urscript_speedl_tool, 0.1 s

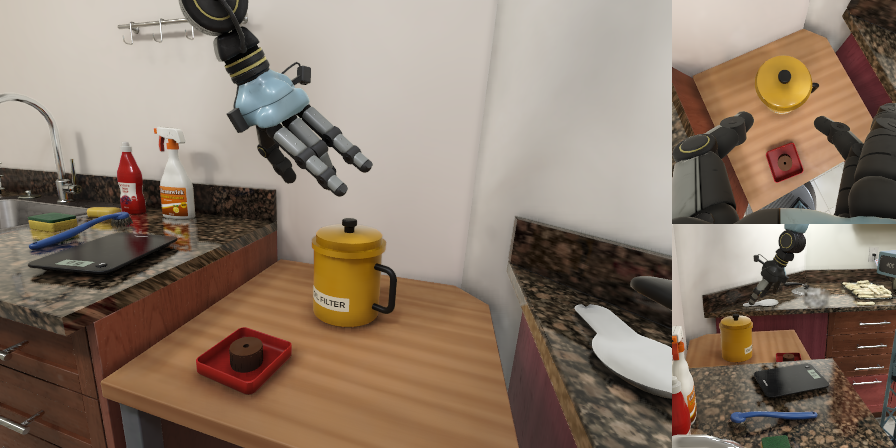R -53 64 590, 41 85 34, 67 -2 -74, 84, tips 0 -54 176, 30 122 160, 0 53 178, -30 122 159. Camera 368, 1 25 97, 100 -3 0

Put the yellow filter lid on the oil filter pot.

speedl(in_tool([-0.006, 0.002, -0.007, 0.00, 0.00, 0.00]), a=5)
rq_move(113)
set_thumb([0.000, 0.000, 0.000])
set_index([0.000, 0.000, 0.000])
set_middle([0.000, 0.000, 0.000])
set_ring([0.000, 0.000, 0.000])
